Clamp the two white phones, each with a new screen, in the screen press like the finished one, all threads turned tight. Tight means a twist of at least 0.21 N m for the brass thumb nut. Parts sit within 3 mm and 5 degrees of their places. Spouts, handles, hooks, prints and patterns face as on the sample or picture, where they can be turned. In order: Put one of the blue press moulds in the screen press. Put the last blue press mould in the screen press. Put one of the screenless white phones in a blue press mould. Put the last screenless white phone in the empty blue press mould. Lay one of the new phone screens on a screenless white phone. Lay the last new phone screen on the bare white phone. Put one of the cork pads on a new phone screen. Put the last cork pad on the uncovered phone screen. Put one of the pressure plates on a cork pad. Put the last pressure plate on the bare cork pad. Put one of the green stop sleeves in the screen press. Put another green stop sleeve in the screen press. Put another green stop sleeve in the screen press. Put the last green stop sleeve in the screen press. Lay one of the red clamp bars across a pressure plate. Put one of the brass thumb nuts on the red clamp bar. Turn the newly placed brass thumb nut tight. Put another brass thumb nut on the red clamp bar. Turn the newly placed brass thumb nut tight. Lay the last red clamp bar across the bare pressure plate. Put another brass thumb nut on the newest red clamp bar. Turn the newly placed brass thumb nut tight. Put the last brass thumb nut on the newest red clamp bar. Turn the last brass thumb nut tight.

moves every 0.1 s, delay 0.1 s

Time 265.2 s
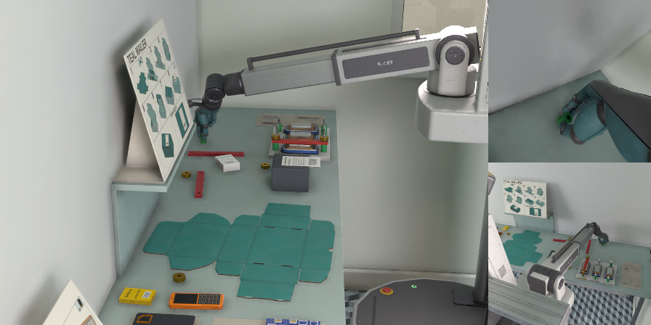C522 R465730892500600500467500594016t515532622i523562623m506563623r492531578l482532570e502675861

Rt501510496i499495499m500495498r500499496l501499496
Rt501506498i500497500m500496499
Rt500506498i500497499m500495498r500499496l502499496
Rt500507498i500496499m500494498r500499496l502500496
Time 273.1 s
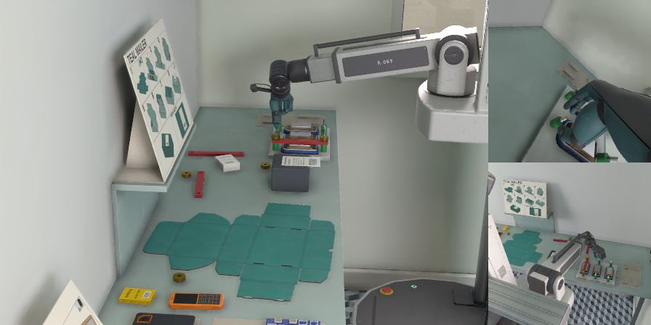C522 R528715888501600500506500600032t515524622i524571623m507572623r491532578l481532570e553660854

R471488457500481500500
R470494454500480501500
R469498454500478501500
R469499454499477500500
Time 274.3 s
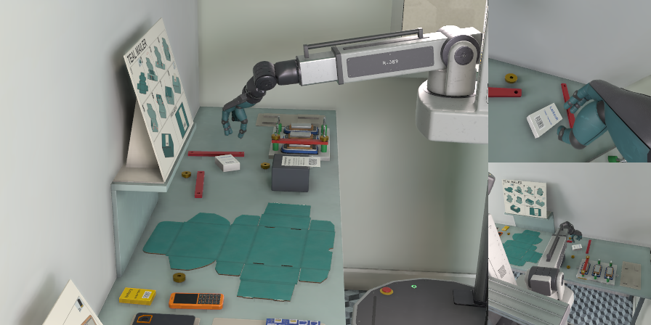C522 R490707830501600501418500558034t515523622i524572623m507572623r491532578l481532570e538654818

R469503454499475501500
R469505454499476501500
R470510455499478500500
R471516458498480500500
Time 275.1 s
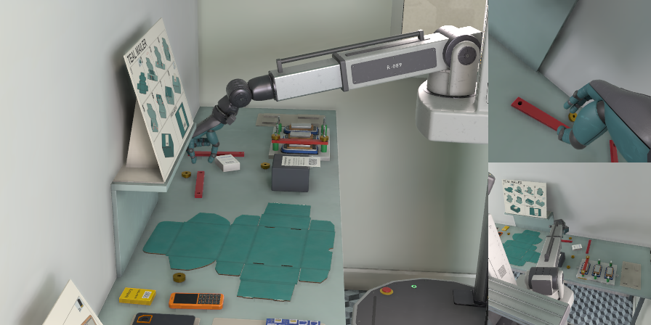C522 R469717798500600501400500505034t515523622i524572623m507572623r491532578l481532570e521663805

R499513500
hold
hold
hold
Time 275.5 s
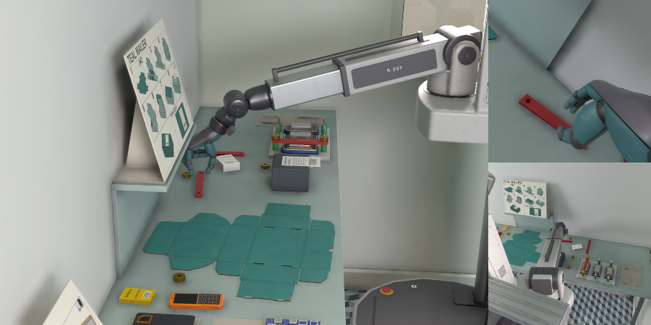C522 R468724797500600500400500498034t515523622i524572623m507572623r491532578l481532570e520669805

hold
hold
hold
R499500502
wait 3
R500506501
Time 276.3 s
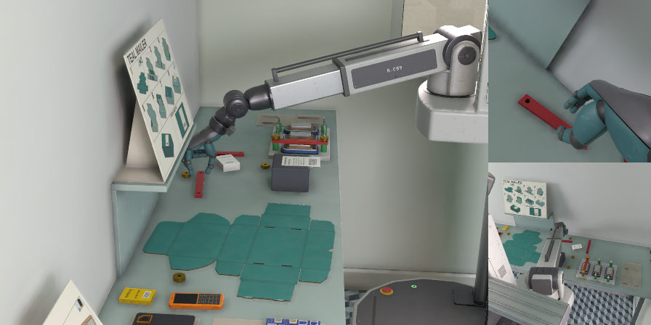C522 R468724797500600500400500499034t515523622i524572623m507572623r491532578l481532570e519669805

R500513501500499501500
R500518501
R500519501
R500515500
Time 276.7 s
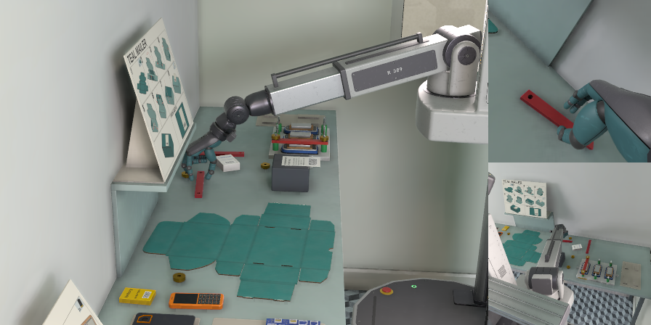C522 R468730797499600500400499498034t515523622i524572623m507572623r491532578l481532570e520674805

R500511501
R500505501
hold
hold
Rt500504500i500495500m500497500
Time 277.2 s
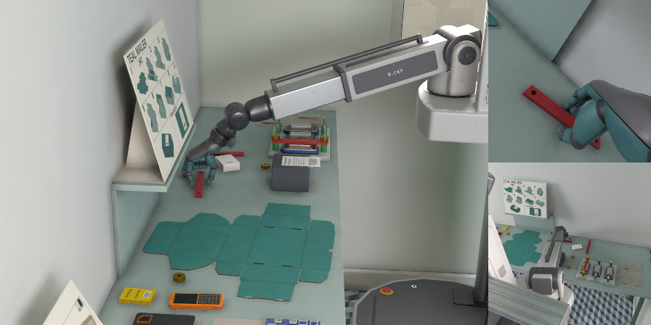C522 R468733797500600500400500498033t515524622i524572623m507572623r491532578l481532570e520677805

Rt500506500i500493500m500495500
Ri500493500
Rt500505500i500493499m500495500
Rt500505500i500493499m500495500
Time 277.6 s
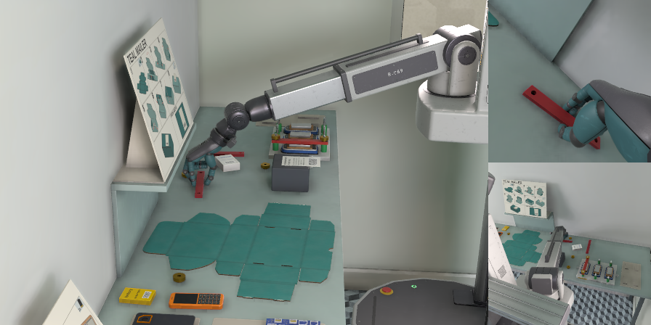C522 R468733797500600500400500498023t515527622i524564623m507567623r491532578l481532570e520677805

Rt500505500m500495500
Rt500501499i499501500m500495500
Rm500495500
Rt500503499i499498500m499500500
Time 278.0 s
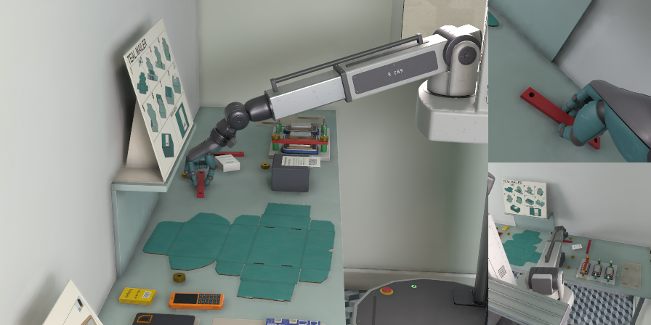C522 R468733797500600500400500498020t515528622i524563623m507563623r491532578l481532570e520677805

Rt501511498i499494499m499497499r500499499l501500499
Rt502518495i499491498m499495497r500499496l502499496
Rt502522493i499490497m500492496
Rt502520493m500492496r500499496l502500496
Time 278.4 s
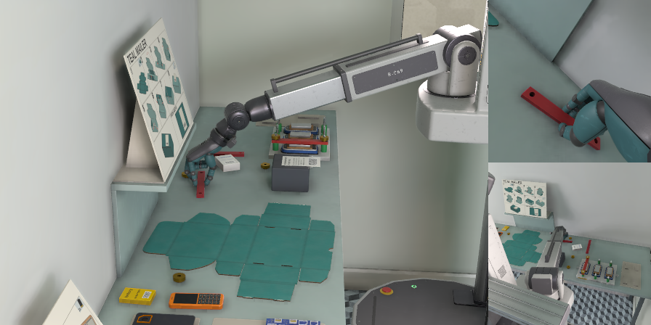C522 R468733797500600500400500498018t515529622i524561623m506562623r491531576l482531568e520677805

Rr500499496l502500496
Rr500499496l501500496
Rr500499496l501499496
Rr500499496l500499496
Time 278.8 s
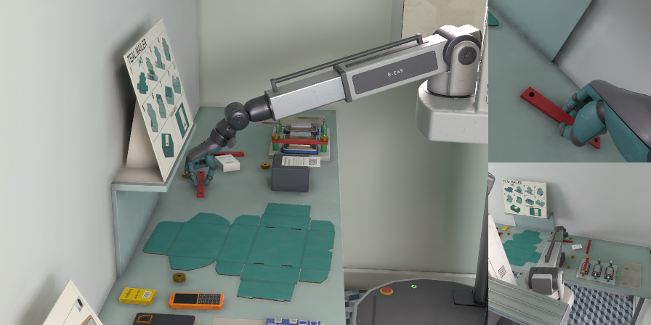C522 R468733797500600500400500498017t515529622i524561622m506562622r491530572l483531562e520677805

R499496501r500499496l501500496
R499486501r500499496
R501472503499497500500r500500496
R505458507499492500500r500500496l500500499
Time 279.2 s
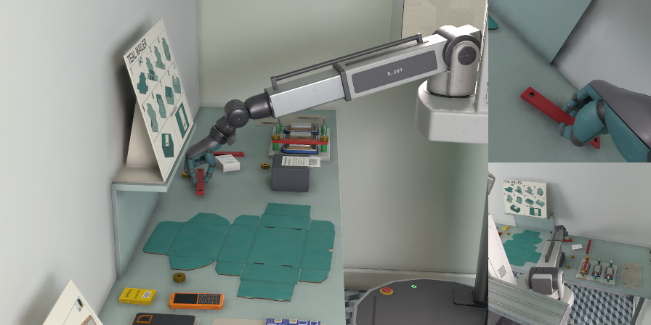C522 R468729797500600500400500497017t515530622i524561622m506562622r491529568l484531558e520675805

R512452515500488500500
R520455524500486500500i498490498r500500496
R528465532500484500500
R533475539500483500500
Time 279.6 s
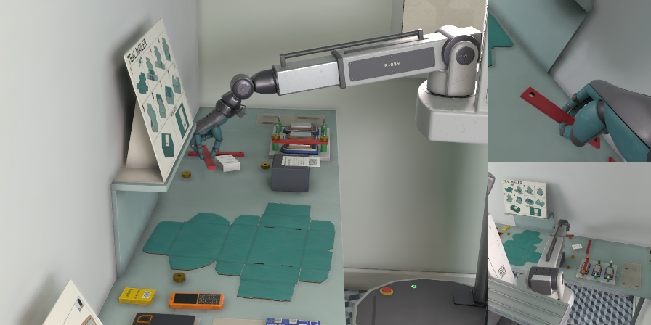C522 R474711804499600500402499480017t515530622i524561623m506562622r492529565l483531557e524660813

R536485543500482500500
R538493545500481499500
R538499545500480499500
R538501546500479499500
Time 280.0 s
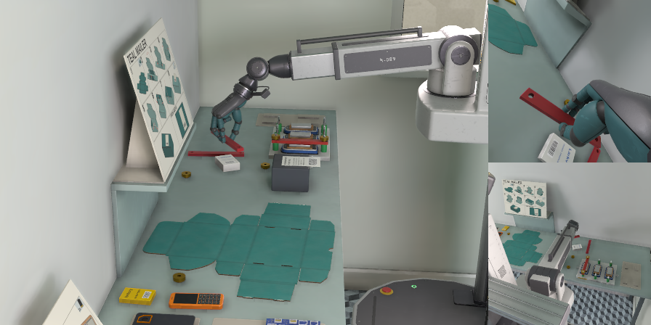C522 R492706823499600500412499452017t515529622i524561623m506562622r492529565l483531556e539653837

R539501546500479499500
R539501546500478499500
R539501546500478499500
R538501545500479499500
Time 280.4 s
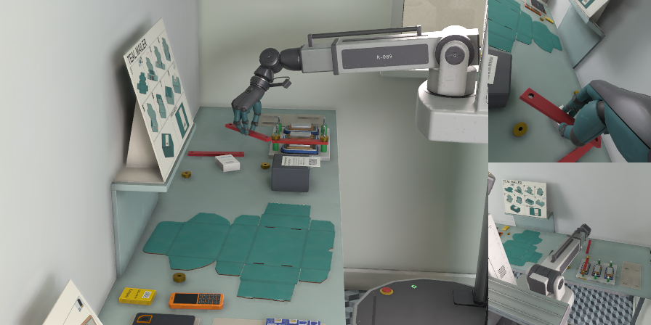C522 R506706839498600500429499430017t515529622i524561623m506562622r492529565l483531556e547653853

R538501545500479499500
R538502546500479498500
R538502546500480498500
R539502545500480499500
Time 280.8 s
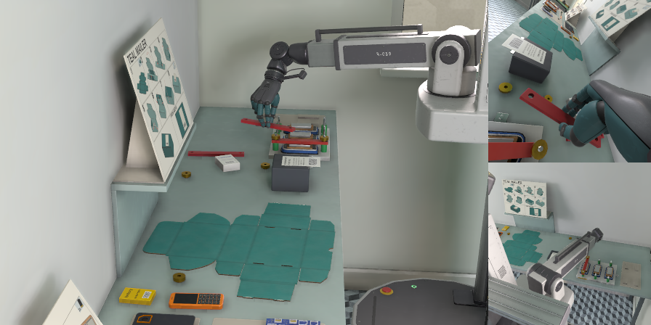C522 R524706859498600499456499410017t514529622i524561623m506562622r492529565l483531556e556653876

R539502545501481499500
R538503545501483498500
R537505544501484498500
R535509542500486498500t504519493i498490497
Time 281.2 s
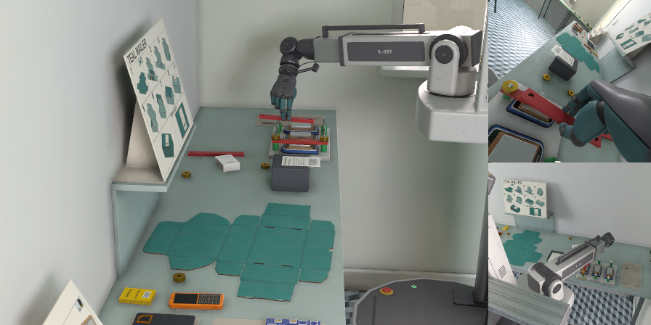C522 R539706875498600499477499403017t514529622i524561623m506562622r492529565l483531556e562654888

R529513534501489498500
R518515522501493498500
R508513511501496499500
R502507505500498499500
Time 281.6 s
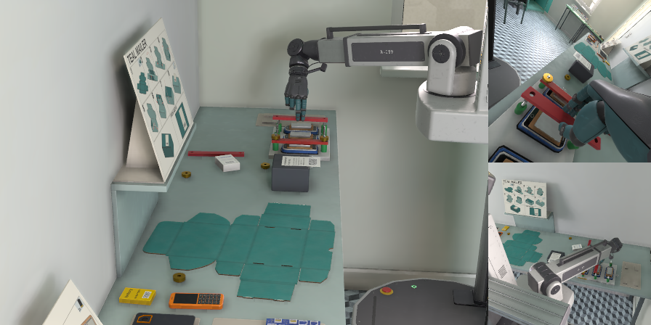C522 R549711887499600499491499400017t516530622i524561623m506562622r492529565l483531556e567657899

R500502501
hold
R500500500501500499500
hold
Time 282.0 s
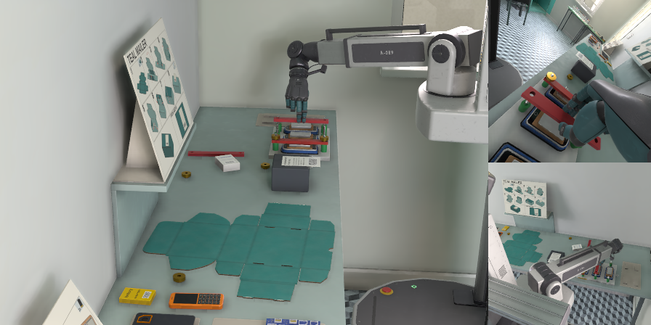C522 R550713887499600499492499400017t516530622i524561623m506562622r492529565l483531556e567659900

hold
R499501500
R499504499500501500500t502518494i498488497
R499505499
R499506499501501500500
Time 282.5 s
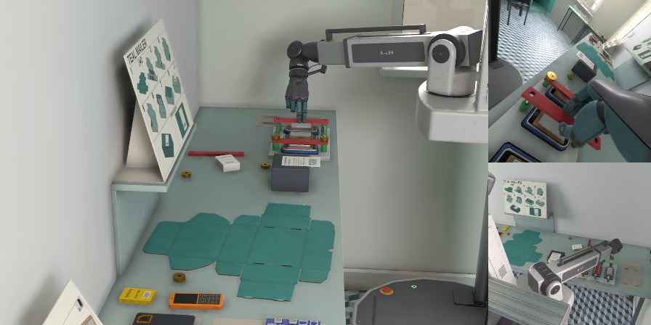C522 R550714887500600500491500400017t516530622i523561623m506562622r492529565l483531556e567660900

R499506500
R499506500
R500505500
R500505500
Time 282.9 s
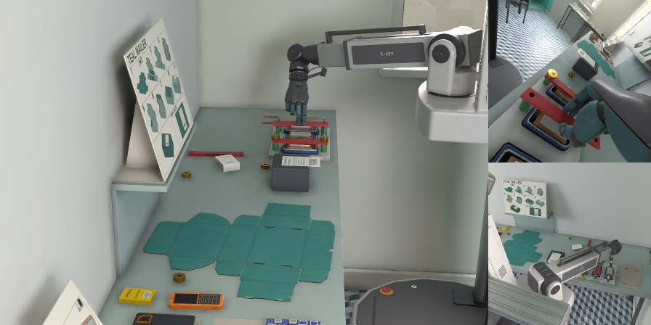C522 R549716887500600501491501400017t515529622i523560622m506562622r492529565l483531556e567661899

R499506500
R499506500
R499506500
R499500500
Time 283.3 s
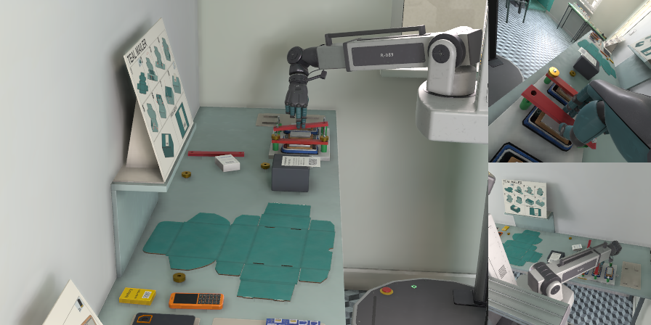C522 R549718887500600501491501400017t515529622i523560622m506561622r492529565l483531556e567663899

Ri499491498
hold
R500500501
hold
hold
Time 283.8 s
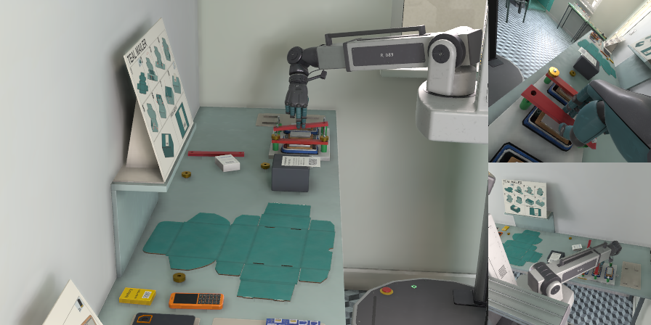C522 R549718887500600501491501400017t515529622i523560622m506561622r492529565l483531556e567663899

hold
hold
R500500499
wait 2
R501500501
R501500502
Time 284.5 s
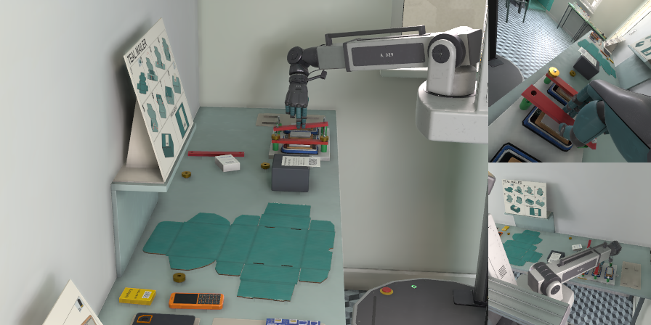C522 R549718887500600501490501400017t515529622i523560622m506561622r492529565l483531556e567663899

R500500502
hold
R499501501
R498501500
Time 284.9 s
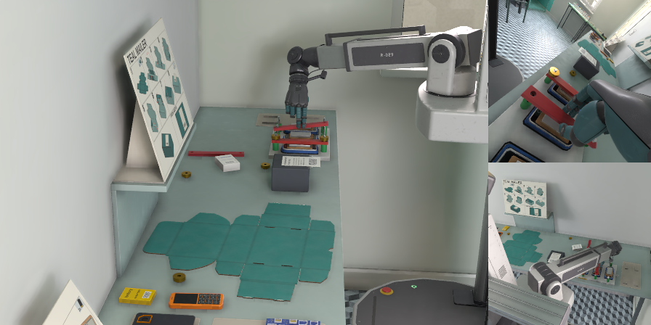C522 R549718887500600501491501400017t514529622i523560622m506561622r492529565l483531556e567663899

R499501499
hold
R500503500t504520493m500494498
R500505500
